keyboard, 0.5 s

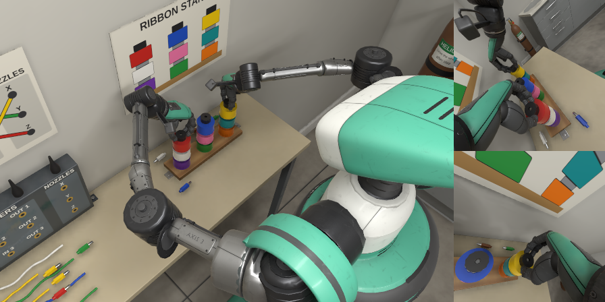R 67 918 890, 0 100 0, -27 0 96, 26, tips 15 26 124, 24 67 125, 6 67 125, -10 42 56, -22 42 51. L -74 919 748, 0 100 -1, -78 0 -63, 26, tips 15 -27 124, 23 -68 125, 6 -67 125, -10 -43 56, -22 -41 51. Base. Camera 1081, 5 80 60, 100 -7 0

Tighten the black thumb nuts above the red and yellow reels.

R> q37 z8 thumb -1 -8 1 index 0 8 1 middle 0 8 1 ring 0 -1 2 little 0 -1 1 L> w1 q37 z9 thumb 0 11 1 index 0 -7 1 middle 0 -9 1 ring 0 1 2 little 0 1 1
